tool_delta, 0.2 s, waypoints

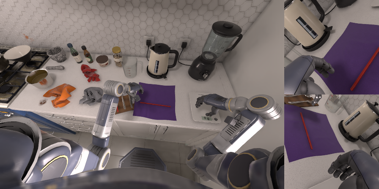R 325 529 241, 0 100 0, -57 0 82, 45, tips 15 17 124, 21 77 125, 4 77 125, -12 78 122, -28 80 109. L -33 582 357, 7 100 -2, -55 2 -83, 73, tips 15 -3 125, 24 -91 126, 6 -91 125, -10 -40 66, -22 -39 59. Base. Head 6 57. Camera 1095, 0 84 54, 100 0 0

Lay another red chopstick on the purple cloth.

R500500500500500500499t500500500i500500500m500500500r500501500l500501500 L480510496499498512493t500496500i500503500m500505500r500500500l500500500 B500500500
